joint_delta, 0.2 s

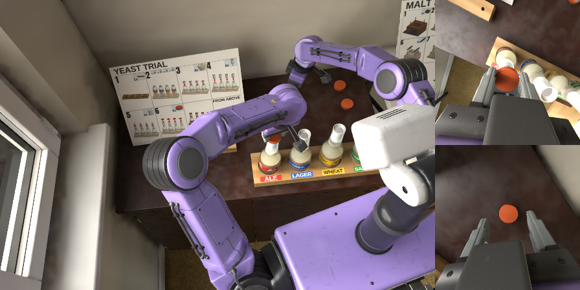R joints 105 3 21 51 -3 -57 -17, 670 -150 70, 12 12 -98, 71 -71 0, 64. L joints 142 15 53 114 -41 -68 95, 430 33 247, 21 4 -98, 0 -100 -4, 40. Torso joints 746. Base. Camera -49 258 1193, 47 -6 -88, -33 -94 -11

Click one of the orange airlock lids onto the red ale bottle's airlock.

R501500500502500501500500 L489496495505479514508490
